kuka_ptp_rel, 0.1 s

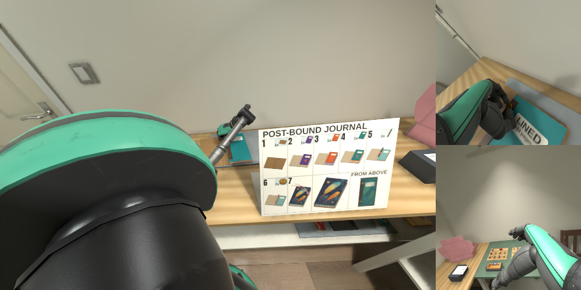R joints 84 118 -32 118 101 -59 72, 380 -427 568, 67 43 -60, 67 -71 24, 96, tips 15 -12 123, 21 106 124, 4 106 125, -13 107 122, -28 104 102. L joints 28 27 15 74 -24 -103 97, 428 606 25, 8 13 -99, 59 -81 -6, 4, tips 18 -32 106, 18 -59 107, 6 -43 73, -10 -40 65, -21 -39 58. Torso joints 270. Base. Head 58 38. Camera 89 73 532, 36 67 -65, 84 -53 -8

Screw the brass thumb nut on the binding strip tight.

R: PTP_REL {A1 -0.05, A2 -0.03, A3 0.10, A4 0.04, A5 -0.04, A6 -0.04, A7 0.08}
L: PTP_REL {A1 -2.29, A2 0.40, A3 0.28, A4 2.61, A5 1.56, A6 1.88, A7 -3.00}
L: GRIP(0.0)
L: SET_middle({middle_x 0.0, middle_y 0.0, middle_z -1.1})
L: SET_ring({ring_x 0.0, ring_y 0.0, ring_z -1.0})
